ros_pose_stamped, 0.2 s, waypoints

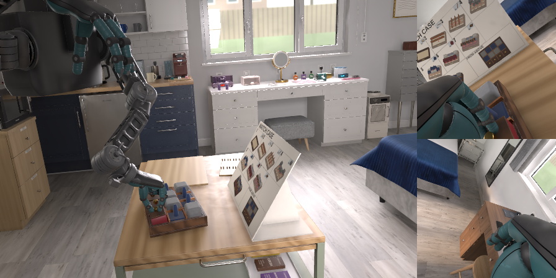R 598 -449 557, 0 0 -100, 100 0 0, 96, tips 15 -12 123, 21 106 124, 4 106 125, -13 107 122. L 434 -111 88, 0 15 -99, -73 -68 -11, 8, tips 15 -30 125, 24 -53 126, 7 -54 126, -10 -42 59. Base. Camera 1032 -936 590, -42 87 -28, 91 41 -7
right_pose: {position: {x: 0.5979, y: -0.4485, z: 0.5568}, orientation: {x: -0.706, y: -0.708, z: 0.000, w: 0.001}}
right_gripper: {position: 0.0960}
right_thumb: {thumb_x: 0.0150, thumb_y: -0.0120, thumb_z: 0.1231}
right_index: {index_x: 0.0211, index_y: 0.1056, index_z: 0.1242}
right_middle: {middle_x: 0.0040, middle_y: 0.1063, middle_z: 0.1253}
right_ring: {ring_x: -0.0125, ring_y: 0.1067, ring_z: 0.1216}
left_pose: {position: {x: 0.4339, y: -0.1109, z: 0.0884}, orientation: {x: -0.916, y: 0.394, z: 0.028, w: 0.071}}
left_gripper: {position: 0.0083}
left_thumb: {thumb_x: 0.0146, thumb_y: -0.0304, thumb_z: 0.1250}
left_index: {index_x: 0.0237, index_y: -0.0534, index_z: 0.1258}
left_middle: {middle_x: 0.0066, middle_y: -0.0540, middle_z: 0.1262}
left_ring: {ring_x: -0.0097, ring_y: -0.0415, ring_z: 0.0591}
base: {forward: 0.0000, left: 0.0000, turn_left: 0.000}

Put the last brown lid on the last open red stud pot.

right_pose: {position: {x: 0.5980, y: -0.4478, z: 0.5564}, orientation: {x: -0.706, y: -0.708, z: 0.000, w: 0.001}}
right_thumb: {thumb_x: 0.0149, thumb_y: -0.0120, thumb_z: 0.1231}
left_pose: {position: {x: 0.4334, y: -0.1029, z: 0.0812}, orientation: {x: -0.918, y: 0.396, z: 0.011, w: 0.007}}
left_gripper: {position: 0.0000}
left_thumb: {thumb_x: 0.0150, thumb_y: -0.0384, thumb_z: 0.1228}
left_index: {index_x: 0.0227, index_y: -0.0518, index_z: 0.1248}
left_middle: {middle_x: 0.0061, middle_y: -0.0483, middle_z: 0.1236}
left_ring: {ring_x: -0.0097, ring_y: -0.0416, ring_z: 0.0590}
base: {forward: -0.0001, left: -0.0002, turn_left: 0.000}
